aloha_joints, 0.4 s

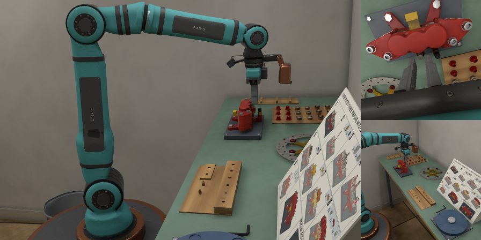R joints -14 -1 106 1 75 22, 621 146 113, 0 1 -100, 13 99 1, 17. Camera 550 -1178 505, -15 94 -32, 99 12 -9
[-0.251, -0.019, 1.848, 0.010, 1.305, 0.380, 0.16]

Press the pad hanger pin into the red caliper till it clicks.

[-0.260, -0.024, 1.853, -0.003, 1.308, 0.393, 0.00]
